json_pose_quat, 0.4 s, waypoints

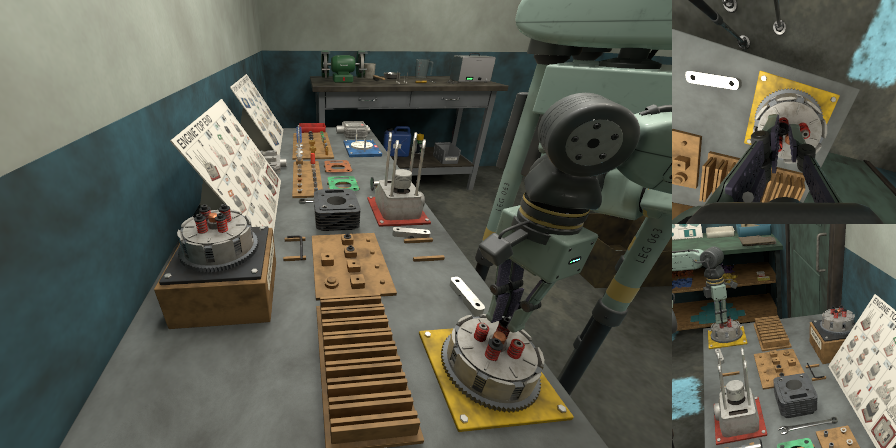R 512 42 104, 0 0 -100, 34 94 0, 12. Base. Camera 903 116 431, -58 -64 -51, -75 67 1
{"arm": {"position": [0.512, 0.042, 0.104], "rotation": [0.000, -0.171, -0.985, 0.000], "gripper": 0.012}, "base": [0.000, 0.000, 0.000]}

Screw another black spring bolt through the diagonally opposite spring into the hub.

{"arm": {"position": [0.510, 0.041, 0.106], "rotation": [0.001, 0.182, -0.983, 0.000]}}
